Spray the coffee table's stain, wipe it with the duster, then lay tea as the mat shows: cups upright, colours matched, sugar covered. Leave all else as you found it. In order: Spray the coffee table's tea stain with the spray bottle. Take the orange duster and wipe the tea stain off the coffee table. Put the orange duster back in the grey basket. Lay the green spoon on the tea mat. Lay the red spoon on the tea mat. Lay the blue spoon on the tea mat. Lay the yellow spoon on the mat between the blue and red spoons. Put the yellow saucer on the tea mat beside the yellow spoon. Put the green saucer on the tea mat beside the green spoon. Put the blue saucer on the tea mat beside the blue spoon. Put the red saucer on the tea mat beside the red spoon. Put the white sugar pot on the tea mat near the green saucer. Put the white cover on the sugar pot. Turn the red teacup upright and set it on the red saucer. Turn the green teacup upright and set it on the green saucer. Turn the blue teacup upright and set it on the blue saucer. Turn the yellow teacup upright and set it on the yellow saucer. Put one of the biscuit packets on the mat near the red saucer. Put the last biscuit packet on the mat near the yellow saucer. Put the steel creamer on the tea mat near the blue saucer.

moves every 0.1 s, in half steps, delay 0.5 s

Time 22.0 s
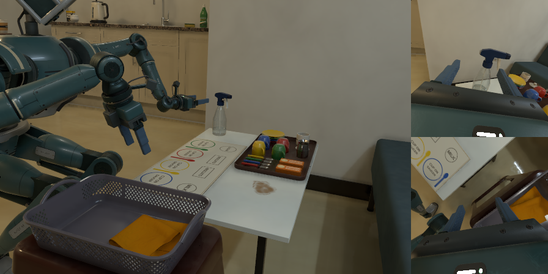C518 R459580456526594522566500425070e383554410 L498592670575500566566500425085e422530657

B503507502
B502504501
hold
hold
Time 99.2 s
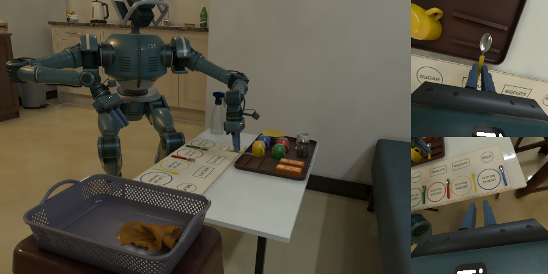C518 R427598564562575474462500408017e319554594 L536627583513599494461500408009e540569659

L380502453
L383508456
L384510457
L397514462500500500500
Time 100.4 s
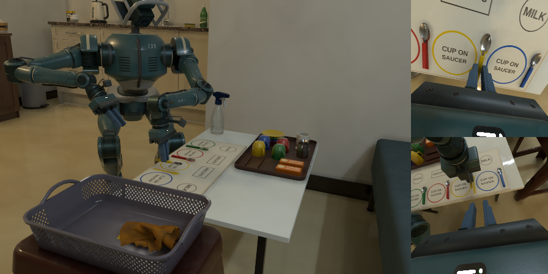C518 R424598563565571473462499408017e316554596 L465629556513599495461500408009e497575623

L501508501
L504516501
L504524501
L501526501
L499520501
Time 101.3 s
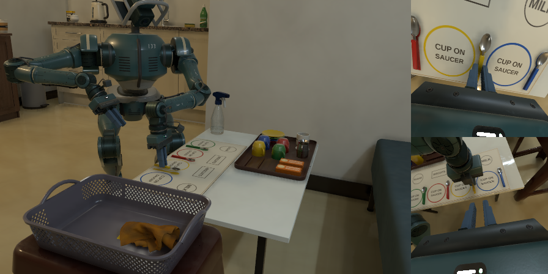C518 R424598563565571473462499408017e316554596 L463635556513599495461500408009e496576623

hold
hold
L500486500e507488496
L503470503
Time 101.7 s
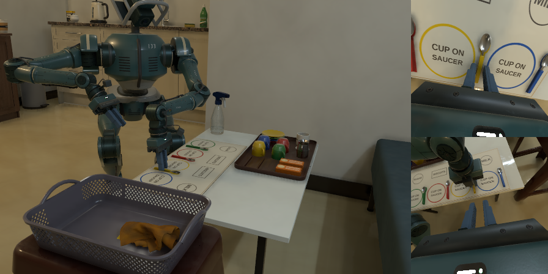C518 R424598563565571473462499408017e316554596 L463637556513599495461500408017e495577623

L517450511500498500500
L538440521500492500500
L569442535501488501500
L593452548501486501540
L607462557500482503540
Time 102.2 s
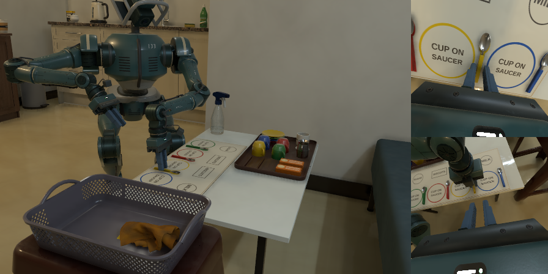C518 R424598563565571473462499408017e316554596 L463637556513599495461500408017e495577623

L607470560500480503540
L607476565503480503540
L606478567501478501540
L602480568500478503540
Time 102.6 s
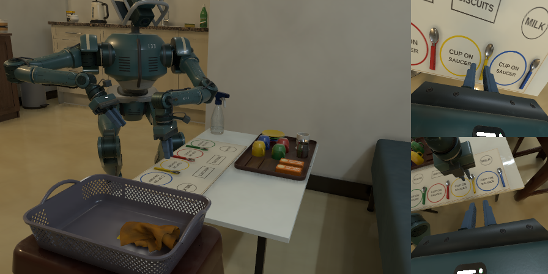C518 R424598563565571473462499408017e316554596 L471625560513599495466500406017e505574625

L602482571500478503540
L600484575501476504540
L600486578501474504536
L596490579501476501500
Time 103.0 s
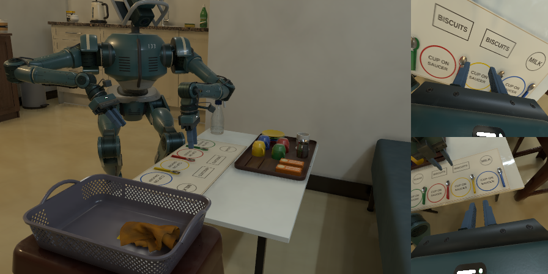C518 R424598563565571473462499408017e316554596 L491618571512599496477499403043e525573639

L593490582501476501500
L592492584500476503500
L592494586500476503500
L589496589500478503500
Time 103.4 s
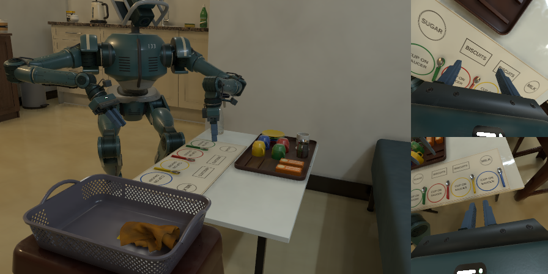C518 R424598563565571473462499408017e316554596 L513614586510599498493498400079e539571657

L588496591500478503500
L586500592500478503500
L585504593500478503500
L582510593500480503500
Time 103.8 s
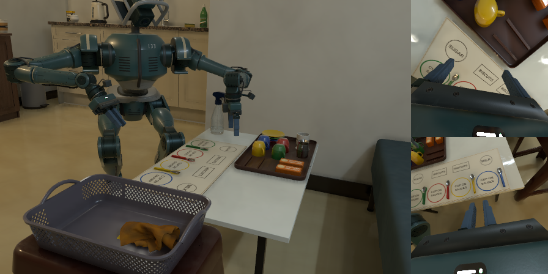C518 R424598563565571473462499408017e316554596 L536612605508600500514499401110e548564678

L580514592501482501500
L573522579501486501500
L561526564500488500500
L542526542500492500500
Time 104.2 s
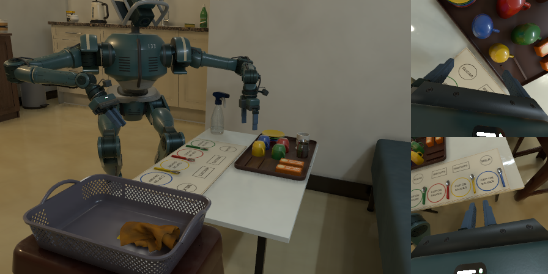C518 R424598563565571473462499408017e316554596 L554611624506600501530499405110e551552699

L525522523500496500500
L508514508
hold
L500500500
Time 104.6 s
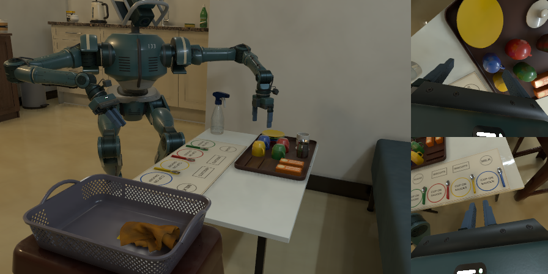C518 R424598563565571473462499408017e316554596 L571614643504600501542500409110e549538711

hold
hold
hold
L501510501
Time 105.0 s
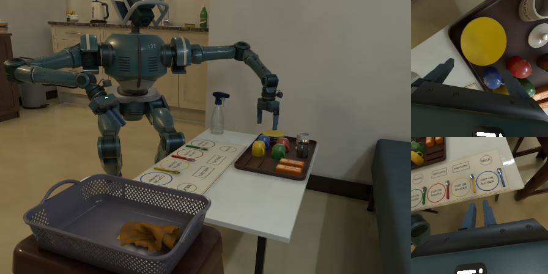C518 R424598563565571473462499408017e316554596 L577619649503600501545500411110e548536713

L506522503
L513534507
L520540511500498500500
L523534514
L525520514
L523508511
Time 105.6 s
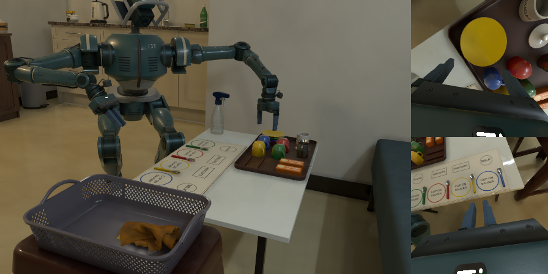C518 R424598563565571473462499408017e316554596 L577620649503600501545500411110e548536712

L516504507
L506502503
hold
hold
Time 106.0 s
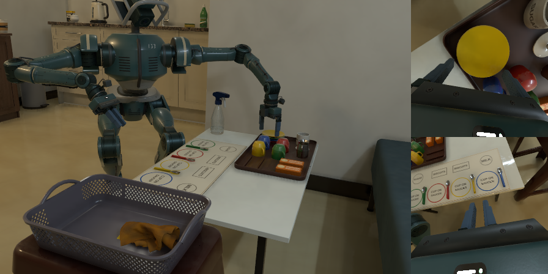C518 R424598563565571473462499408017e316554596 L581627651503600502546500411110e549539711

L500500500500500500487
hold
L501500501
hold
hold
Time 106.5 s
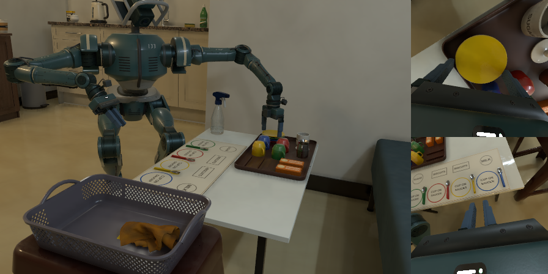C518 R424598563565571473462499408017e316554596 L584628653503600502546500411110e549540711

hold
L500486500
L497470497
L483452477500498500500
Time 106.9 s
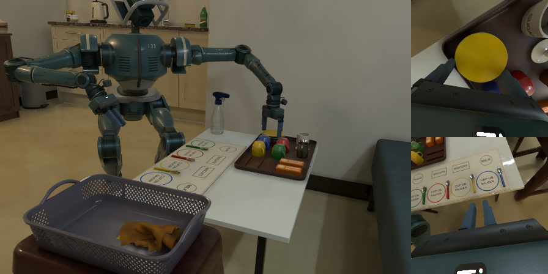C518 R424598563565571473462499408017e316554596 L584628653503600502546500411107e549540711

L465442456
L441444432500496500500
L427456418501494501500
L418466409501492501500
L415472407500492500500
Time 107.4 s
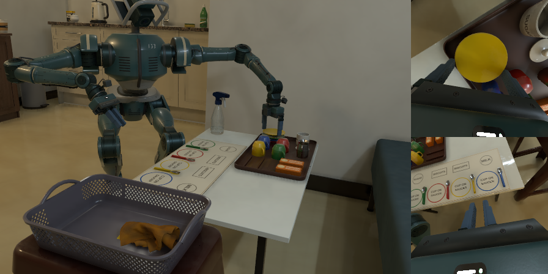C518 R424598563565571473462499408017e316554596 L584626653503600502546500411107e549538711

L412478409500492500500e507554431
Re499494499 L411482411500492500500e502552422
L410486412500490500500
L404494415499490501500
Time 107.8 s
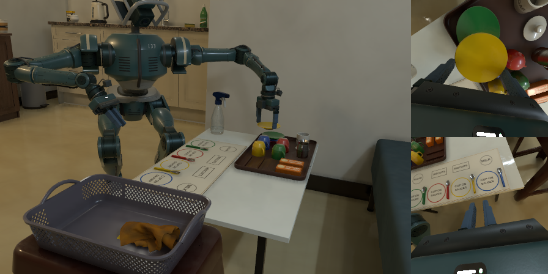C518 R424598563565571473462499408017e316554596 L573615640503600502549500413107e549542709

L401498418499490501500
L422502439500492500500
L463502472
L492502494
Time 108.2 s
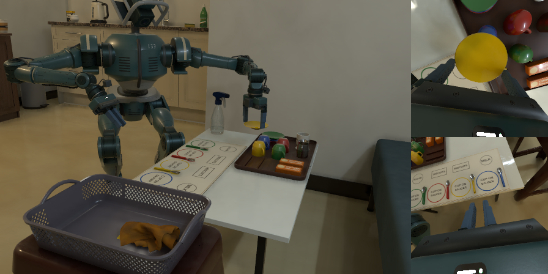C518 R424598563565571473462499408017e316554596 L555609620503600502554500416107e551554694

hold
L500500500
Le504484499
Le508470500
